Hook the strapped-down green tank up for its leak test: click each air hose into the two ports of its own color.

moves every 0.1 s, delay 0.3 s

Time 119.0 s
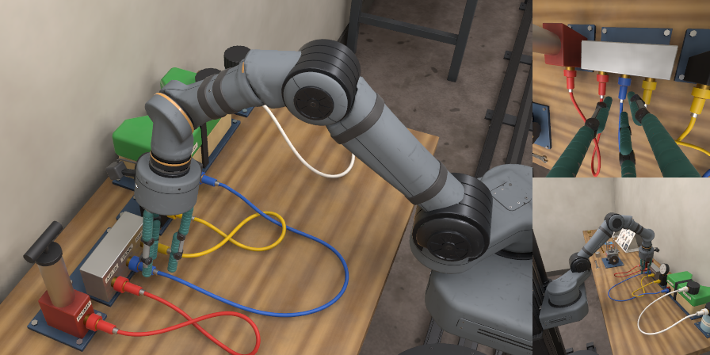C546 R458729425478596485457504590037e527629419

R539480484
R539482484501500499500
R533486486
R523491490
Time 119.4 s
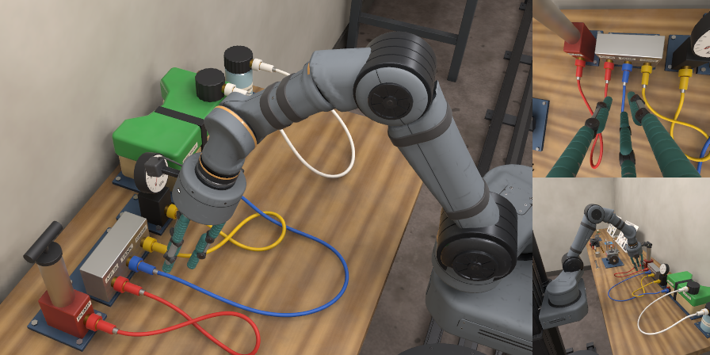C546 R471719420464593497460488591036e548618408

R513496494
R505499498
hold
hold
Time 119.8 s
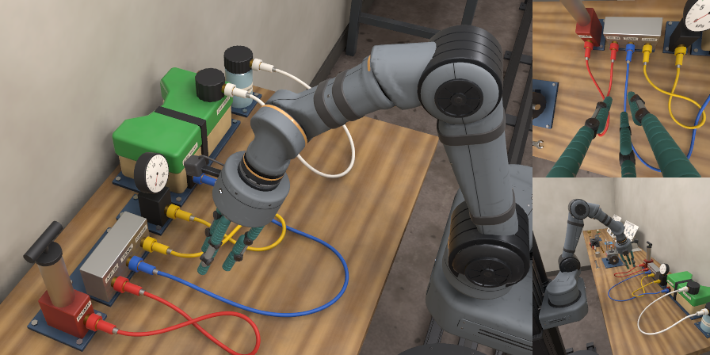C546 R483714414464593497460487591037e559615403

hold
hold
hold
hold
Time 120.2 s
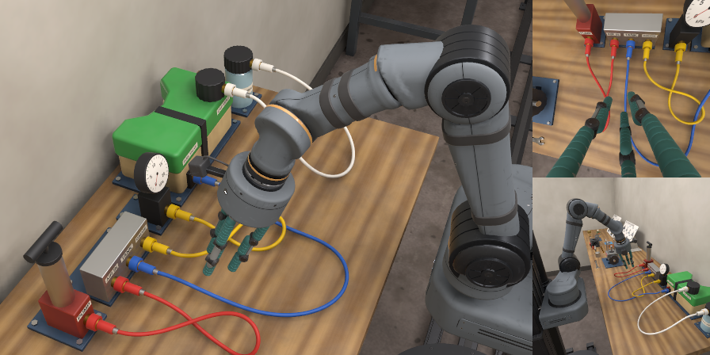C546 R484714414465594497460488591037e559615403

hold
hold
hold
hold
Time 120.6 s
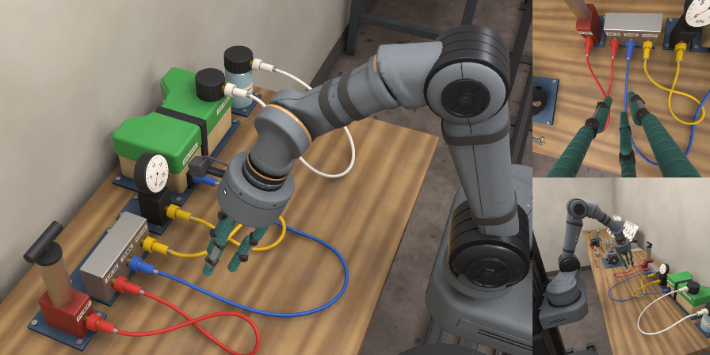C546 R484714414465594497460488591037e559615403

hold
hold
hold
hold
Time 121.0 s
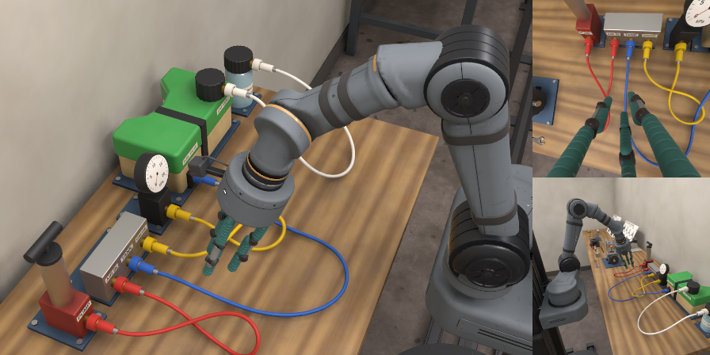C546 R484714414465594497460488591037e559615403

done
